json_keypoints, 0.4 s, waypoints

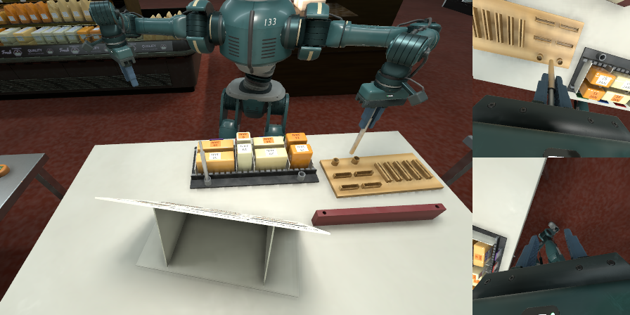R 300 -421 232, 0 1 -100, -59 -81 -1, 49. L 375 393 201, 0 0 -100, 28 -96 0, 13. Base. Camera 947 125 595, -67 -16 -73, -21 98 -2
{"right": {"points": [299.7, -421.9, 351.7, 320.2, -393.3, 231.9, 279.5, -448.9, 231.5]}, "left": {"points": [375.1, 393.0, 320.9, 379.8, 377.5, 200.9, 370.4, 409.2, 201.0]}, "base": [0.0, 0.0, 0.000]}

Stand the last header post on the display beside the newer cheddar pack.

{"right": {"points": [299.7, -422.0, 351.1, 320.2, -393.4, 231.3, 279.5, -449.0, 230.9]}, "left": {"points": [444.7, 265.4, 329.9, 446.9, 256.6, 209.8, 441.5, 276.0, 210.0]}, "base": [0.1, -0.1, 0.000]}
